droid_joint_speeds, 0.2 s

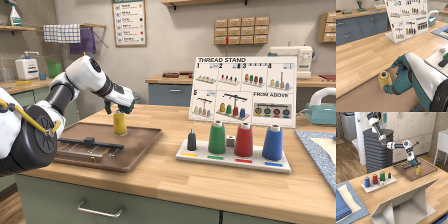R joints 32 12 71 -22 -64 94, 638 -413 105, 58 9 -81, 15 -99 0, 38, tips 15 10 125, 15 84 126, 6 43 74, -10 40 66, -21 39 59. Torso joints 436. Base. Camera -147 -407 317, 94 -22 -28, -23 -97 -2

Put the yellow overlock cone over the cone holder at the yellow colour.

[0.15, -0.06, -0.51, -0.15, 0.33, 0.17, 0.60, 0.000, 0.000, 0.000, 0.000, 0.000, 0.000, 0.000, 0.000, 0.000, 0.000, 0.000, 0.000, 0.000, 0.000, 0.000, 0.000, 0.000, 0.000, 0.00]
